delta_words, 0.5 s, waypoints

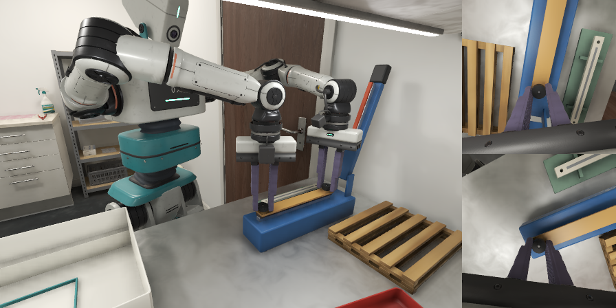R 75 293 498, 0 100 0, 100 0 -4, 25. L 272 293 604, 0 100 0, -74 0 67, 26. Base. Camera 398, 0 31 95, 100 1 0

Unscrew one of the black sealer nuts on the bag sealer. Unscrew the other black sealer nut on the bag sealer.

R right 0 ccw 39 open 11 L down 1 near 1 ccw 39 open 15 B500500500
